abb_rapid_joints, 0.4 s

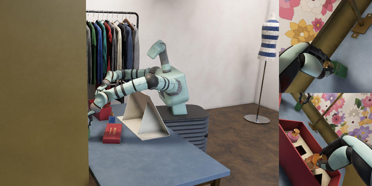R joints 85 50 -57 107 74 -66 60, 588 -12 111, 15 19 -97, 77 60 23, 10, tips 13 26 104, 19 50 106, 3 49 104. L joints 117 75 -122 74 112 -37 37, 683 411 72, 0 0 -100, -100 -8 0, 11, tips 13 -27 104, 18 -52 105, 3 -50 103. Torso joints 140. Base. Camera 670 1953 707, -18 -95 -27, -98 18 3
T_ROB_R: MoveAbsJ [85.4,50.3,-57.3,106.7,74.1,-66.2,60.4], vmax, fine, tool0;
T_ROB_R: g_MoveTo 10.3;
T_ROB_R: Set_thumb [13.1,26.4,104.3];
T_ROB_R: Set_index [18.7,50.1,105.9];
T_ROB_R: Set_middle [3.5,48.6,104.4];
T_ROB_L: MoveAbsJ [116.9,74.9,-122.2,74.3,112.1,-36.9,36.7], vmax, fine, tool0;
T_ROB_L: g_MoveTo 11.3;
T_ROB_L: Set_thumb [12.6,-27.4,103.8];
T_ROB_L: Set_index [17.8,-52.5,105.0];
T_ROB_L: Set_middle [3.4,-50.1,103.5];
Set_torso [140.3];
Set_base [0.0,0.0,0.0];

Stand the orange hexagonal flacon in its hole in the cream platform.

T_ROB_R: MoveAbsJ [89.1,47.5,-59.8,101.7,80.2,-70.6,59.0], vmax, fine, tool0;
T_ROB_R: g_MoveTo 0.0;
T_ROB_R: Set_thumb [15.5,40.6,100.0];
T_ROB_R: Set_index [17.3,39.0,102.1];
T_ROB_R: Set_middle [3.3,45.3,103.6];
T_ROB_L: MoveAbsJ [117.0,75.0,-122.2,74.4,112.1,-37.0,36.7], vmax, fine, tool0;
T_ROB_L: g_MoveTo 0.0;
T_ROB_L: Set_thumb [14.2,-35.6,101.5];
T_ROB_L: Set_index [17.0,-46.1,103.0];
T_ROB_L: Set_middle [3.5,-48.6,102.7];
Set_base [0.1,-0.2,0.0];
